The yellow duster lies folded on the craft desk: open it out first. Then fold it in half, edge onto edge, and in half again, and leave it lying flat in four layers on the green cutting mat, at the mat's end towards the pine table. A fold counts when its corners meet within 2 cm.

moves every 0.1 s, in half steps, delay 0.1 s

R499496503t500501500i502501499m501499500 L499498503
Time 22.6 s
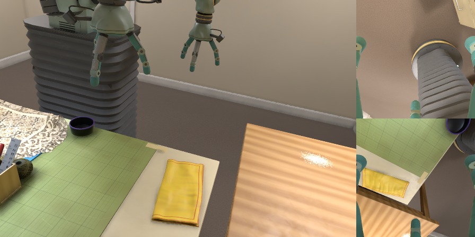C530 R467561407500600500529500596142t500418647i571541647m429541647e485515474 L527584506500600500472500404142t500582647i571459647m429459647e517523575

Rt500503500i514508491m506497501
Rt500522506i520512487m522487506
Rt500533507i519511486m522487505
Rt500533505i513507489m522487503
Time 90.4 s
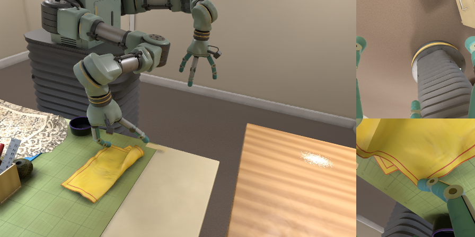C530 R463623417512598516401510512138t500391629i510506647m405555630e486566471 L527599506500600500471500404142t500582647i571459647m429459647e517538575

R553498477
R557498476
R554500475
R553498476
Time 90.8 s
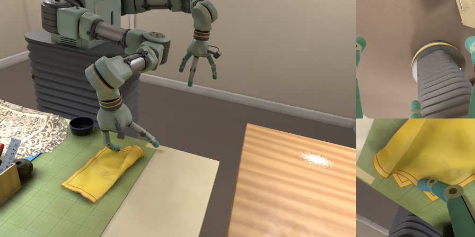C530 R471623414512598517401510513138t500391629i510506647m405555630e486564470 L527599506500600500471500404142t500582647i571459647m429459647e517538575

R548498480
R546498481
R543498484e496502486
R543498484e496504484
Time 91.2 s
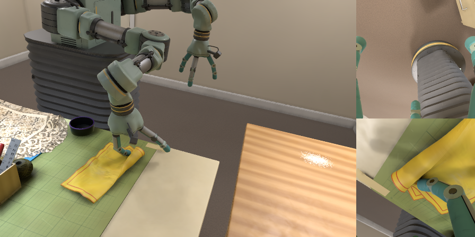C530 R479623410512598517401510513138t500391629i510506647m405555630e486562469 L527599506500600500471500404142t500582647i571459647m429459647e517538575

R541496485
R541496483
R539496484
R537498484
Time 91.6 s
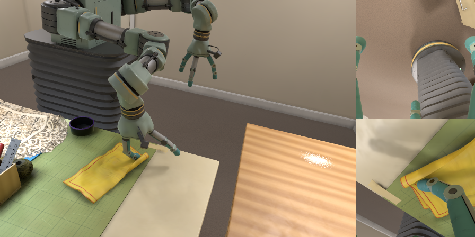C530 R486623407512598517401510513138t500391629i510506647m405555630e486562467 L527598506500600500471500404142t500582647i571459647m429459647e517538575

R534498488
R523496492
R512496497
hold
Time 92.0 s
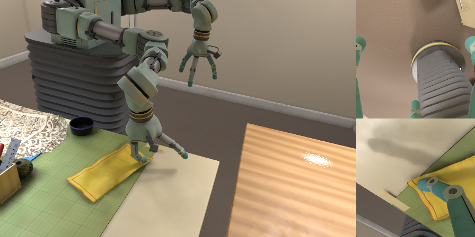C530 R491624404512598517401510513138t500391629i510506647m405555630e485561465 L527599506500600500471500404142t500582647i571459647m429459647e517538575

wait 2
R497486503
R496476502
R494462502
R494454502
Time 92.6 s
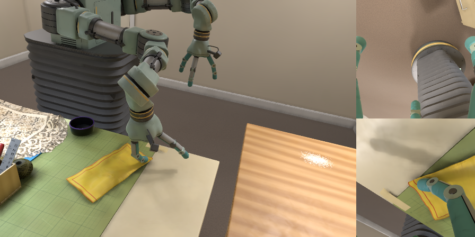C530 R492623404512598517401510513138t500391629i510506647m405555630e485560465 L527599506500600500471500404142t500582647i571459647m429459647e517538575

R493454505
R495462504
R497476503
hold
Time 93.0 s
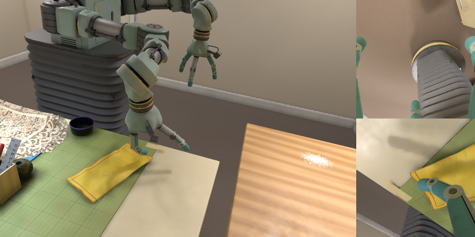C530 R491616405512598516401510513138t500391629i510506647m405555630e485556465 L527598506500600500471500404142t500582647i571459647m429459647e517538575

hold
hold
Rt500521515i510506500
Rt500525516i509505499
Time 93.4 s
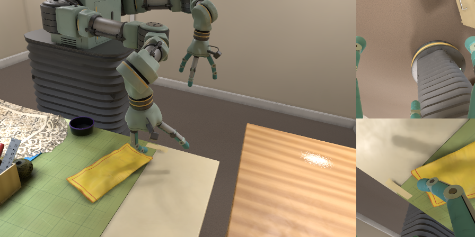C530 R491615404512598516401510513138t500391630i510506647m405555630e485555465 L527599506500600500471500404142t500582647i571459647m429459647e517538575

Rt500530516i510506499
Rt500532512i512507501
Rt500528508i511507501
Rt500520504
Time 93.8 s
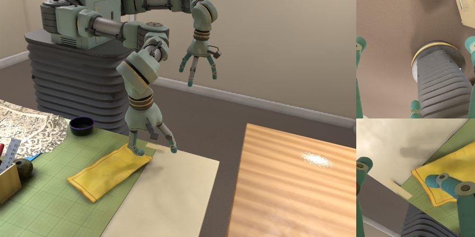C530 R491615404512598516401510513121t500431651i524513646m405555630e485555465 L527599506500600500471500404142t500582647i571459647m429459647e517538575

Rt500512500
Rt500509499
Rt500509498
Rt500510498
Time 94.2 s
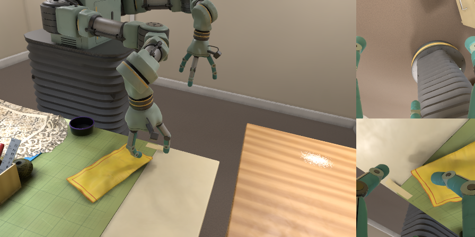C530 R491615404512598516401510513113t500449652i529517647m405555630e485555465 L527599506500600500471500404142t500582647i571459647m429459647e517538575

Rt500510497
Rt500510497
Rt500509496
hold
